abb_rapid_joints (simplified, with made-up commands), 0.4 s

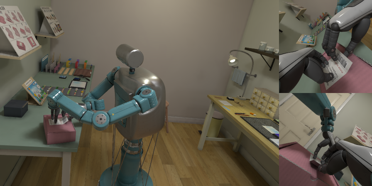R joints 52 13 -77 120 -38 -101 73, 509 -16 902, 68 -3 -73, 72 -11 68, 20, tips 15 26 125, 21 61 125, 4 62 126. L joints 75 5 -46 65 73 -85 -45, 572 -21 885, 0 -1 -100, 1 100 0, 31, tips 17 -24 124, 21 -71 125, 4 -70 125. Torso joints 219. Base. Camera 733 1230 1570, -47 -81 -34, -88 44 16
T_ROB_R: MoveAbsJ [51.7,12.9,-76.6,120.5,-38.1,-100.7,72.9], v10, fine, tool0;
T_ROB_R: g_MoveTo 20.3;
T_ROB_R: Set_thumb [15.1,26.2,125.2];
T_ROB_R: Set_index [21.0,61.3,125.0];
T_ROB_R: Set_middle [4.4,61.8,125.7];
T_ROB_L: MoveAbsJ [75.3,4.8,-46.1,65.5,73.0,-84.8,-45.2], v10, fine, tool0;
T_ROB_L: g_MoveTo 31.3;
T_ROB_L: Set_thumb [16.6,-24.0,123.8];
T_ROB_L: Set_index [21.3,-70.6,125.2];
T_ROB_L: Set_middle [4.2,-69.9,124.9];
Set_torso [219.4];
Set_base [0.0,0.0,0.0];

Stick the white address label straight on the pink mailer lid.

T_ROB_R: MoveAbsJ [51.0,13.1,-74.9,126.3,-37.5,-104.4,68.5], v80, fine, tool0;
T_ROB_R: g_MoveTo 16.1;
T_ROB_R: Set_thumb [15.1,30.3,124.2];
T_ROB_R: Set_index [21.0,62.2,125.0];
T_ROB_R: Set_middle [4.4,61.7,125.7];
T_ROB_L: MoveAbsJ [75.2,4.6,-46.3,64.6,72.6,-84.5,-45.6], v10, fine, tool0;
T_ROB_L: g_MoveTo 34.5;
T_ROB_L: Set_thumb [14.6,-22.7,124.8];
T_ROB_L: Set_index [21.3,-71.9,126.1];
T_ROB_L: Set_middle [4.1,-73.3,126.0];
Set_base [-0.1,-0.2,0.0];
